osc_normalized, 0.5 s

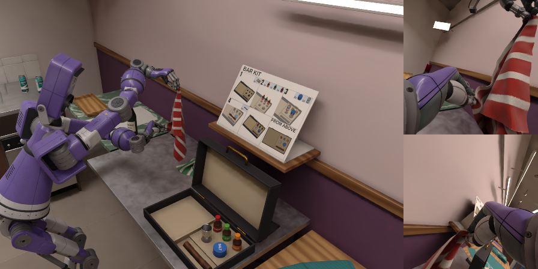R 685 -99 457, 39 -50 -77, 48 -61 63, 0, tips 14 37 124, 19 50 125, 4 50 126, -12 47 122. L 639 -30 203, 93 0 -36, -21 -83 -52, 0, tips 14 -41 126, 22 -52 126, 4 -50 126, -13 -47 122. Base. Camera -170 -1491 1077, 51 71 -48, 81 -59 0

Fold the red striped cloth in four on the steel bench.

[0.215, 0.045, -0.204, 0.020, 0.031, 0.431, 1.00, 0.000, 0.000, 0.000, 0.000, 0.000, 0.000, 0.000, 0.000, 0.000, 0.000, 0.000, 0.000, 0.152, 0.528, 0.192, 0.365, 0.255, -0.284, 1.00, 0.000, 0.000, 0.000, 0.000, 0.000, 0.000, 0.000, 0.000, 0.000, 0.000, 0.000, 0.000, 0.000, 0.000, 0.000]
